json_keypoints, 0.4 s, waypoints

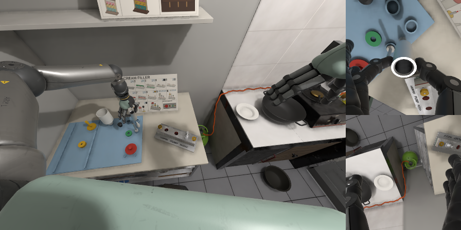R 409 -343 1361, 0 0 -100, 0 100 0, 126, tips 0 -75 145, 23 74 147, 0 74 147, -23 74 147. L 578 333 982, 0 0 -100, 79 -61 0, 29, tips 0 25 144, 23 -79 144, 0 -22 146, -23 -78 145. Base. Camera 128 8 1603, 60 6 -80, 10 -99 0
{"right": {"points": [409.2, -342.5, 1480.6, 408.9, -415.6, 1360.6, 409.0, -269.5, 1360.6], "thumb": [0.0, -75.3, 145.1], "index": [23.0, 73.7, 146.7], "middle": [0.0, 73.7, 146.7], "ring": [-23.0, 73.7, 146.7]}, "left": {"points": [578.7, 333.4, 1102.2, 597.9, 318.1, 982.2, 559.0, 348.1, 982.2], "thumb": [0.0, 25.0, 144.2], "index": [23.0, -79.0, 144.5], "middle": [0.0, -21.9, 145.9], "ring": [-23.0, -78.4, 144.8]}, "base": [0.0, 0.0, 0.000]}

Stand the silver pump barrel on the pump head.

{"right": {"points": [409.6, -342.9, 1480.4, 409.3, -415.8, 1360.3, 409.4, -269.7, 1360.5], "index": [23.0, 73.6, 146.8], "middle": [0.0, 73.6, 146.8], "ring": [-23.0, 73.6, 146.8]}, "left": {"points": [556.3, 237.6, 1108.6, 569.3, 226.8, 988.6, 542.0, 247.8, 988.7], "thumb": [0.0, 10.4, 139.4], "middle": [0.0, -1.2, 138.5], "ring": [-23.0, -78.6, 144.9]}, "base": [0.0, 0.2, 0.000]}
